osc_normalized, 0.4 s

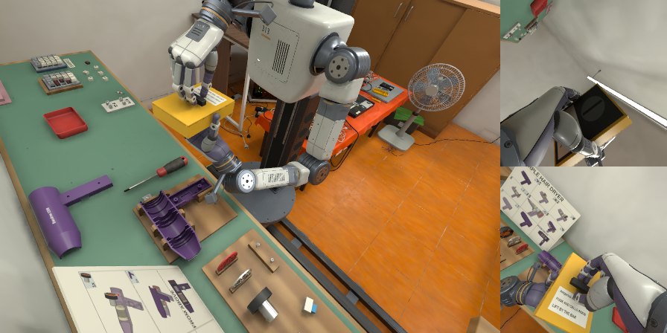R 500 116 1108, 5 0 -100, 98 21 5, 23, tips 15 26 125, 24 64 125, 6 63 125, -10 40 66, -22 39 60. L 506 118 1070, 6 -10 99, -32 94 12, 96, tips 15 10 123, 21 -109 122, 4 -105 126, -13 -103 122, -28 -101 104. Base. Camera 757 511 1399, -53 -43 -73, -73 66 14

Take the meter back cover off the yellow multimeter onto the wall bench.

[0.000, 0.000, 0.000, 0.000, 0.000, 0.000, 0.79, 0.000, 0.036, -0.003, 0.000, -0.036, 0.001, 0.000, 0.005, 0.003, 0.000, 0.000, 0.000, 0.000, 0.000, 0.000, 0.000, 0.000, 0.000, 0.000, 0.000, 0.000, -0.82, -0.008, -0.004, 0.001, 0.000, 0.000, 0.000, 0.000, 0.000, 0.000, 0.000, 0.000, 0.000, 0.000, 0.000, 0.000, 0.000, 0.000, 0.000]
